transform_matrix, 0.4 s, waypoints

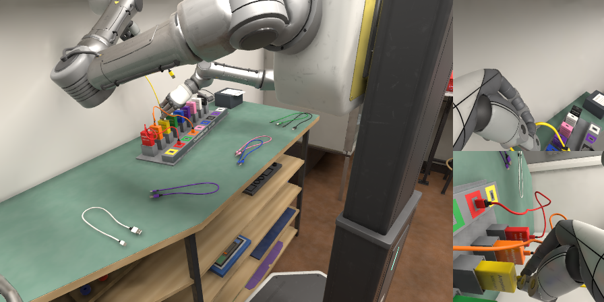R 716 39 945, 63 42 -66, -47 87 11, 0, tips 17 43 134, 18 58 136, 7 48 68, -11 46 60. L 732 57 1209, -14 -56 -82, -97 23 1, 0, tips 19 -45 122, 20 -56 124, 7 -48 68, -11 -46 60. Base. Camera -247 642 1373, 63 -62 -48, -72 -69 -4
right matrix: -0.617 -0.474 0.628 0.716 -0.244 0.874 0.420 0.039 -0.748 0.106 -0.655 0.945; gripper: 0.000; thumb: 0.017 0.043 0.134; index: 0.018 0.058 0.136; middle: 0.007 0.048 0.068; ring: -0.011 0.046 0.060
left matrix: -0.185 -0.973 -0.137 0.732 -0.794 0.230 -0.562 0.057 0.579 0.005 -0.815 1.209; gripper: 0.000; thumb: 0.019 -0.045 0.122; index: 0.020 -0.056 0.124; middle: 0.007 -0.048 0.068; ring: -0.011 -0.046 0.060
base: 0.000 0.000 0.000

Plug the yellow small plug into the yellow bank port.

right matrix: -0.640 -0.496 0.586 0.717 -0.257 0.858 0.445 0.038 -0.724 0.134 -0.676 0.936; gripper: 0.001; thumb: 0.022 0.079 0.114; index: 0.026 0.021 0.113; middle: 0.007 0.047 0.069; ring: -0.011 0.046 0.061
left matrix: -0.185 -0.973 -0.138 0.732 -0.794 0.230 -0.563 0.058 0.579 0.005 -0.815 1.209; thumb: 0.023 -0.074 0.105; index: 0.026 -0.030 0.102
base: 0.000 0.000 -0.001
